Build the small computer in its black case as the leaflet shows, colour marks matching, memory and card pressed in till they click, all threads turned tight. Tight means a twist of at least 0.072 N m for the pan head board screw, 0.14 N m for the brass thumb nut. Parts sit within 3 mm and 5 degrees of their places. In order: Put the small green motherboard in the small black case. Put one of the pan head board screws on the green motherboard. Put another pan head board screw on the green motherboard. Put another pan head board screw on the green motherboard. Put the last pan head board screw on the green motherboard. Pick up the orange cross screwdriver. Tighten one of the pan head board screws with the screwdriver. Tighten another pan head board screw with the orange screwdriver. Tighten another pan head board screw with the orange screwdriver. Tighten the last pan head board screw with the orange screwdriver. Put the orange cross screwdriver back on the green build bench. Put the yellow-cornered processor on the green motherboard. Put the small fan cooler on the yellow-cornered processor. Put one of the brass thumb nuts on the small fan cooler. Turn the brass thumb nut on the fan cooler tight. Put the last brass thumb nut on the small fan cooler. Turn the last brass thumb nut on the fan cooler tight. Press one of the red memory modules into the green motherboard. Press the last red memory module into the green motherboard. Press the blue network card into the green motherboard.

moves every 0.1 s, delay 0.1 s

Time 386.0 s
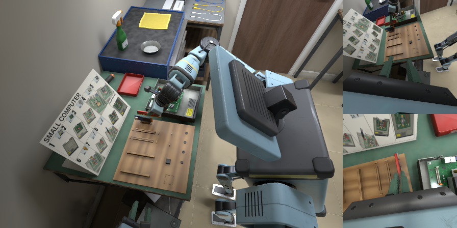C554 R475699401450586510519500598005e551643458 L480661280501557582582547466036e546650200

R521499548500502500500e539505531
R520499547e539506527
R520499547501502500500e541506525
R521499548e542508522
R521498548e543508519
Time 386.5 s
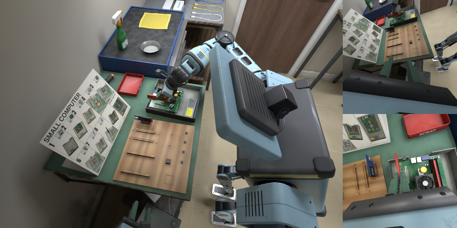C554 R486698427450586511522500598005e573647474 L480661280501557582582547466036e545650200

R521499548500502500500
R520501547
R517513540
R513525531501501500500
R507528517
